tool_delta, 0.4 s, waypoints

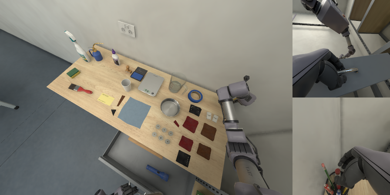R 651 598 302, 35 82 45, 79 0 -61, 30, tips 15 24 124, 22 69 126, 5 69 125, -11 40 67, -27 37 59. L -70 846 -266, 90 30 32, -18 91 -36, 8, tips 15 -33 122, 21 -59 126, 5 -53 123, -12 -42 57, -28 -40 51. Base. Camera 895, 0 90 44, 100 0 0

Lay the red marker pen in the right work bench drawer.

R496500516500500500500t500500500i500500500m500500500r500500500l500500500 L499500500500500500522t500509502i501490499m500485502r500502510l500502507 B500500500
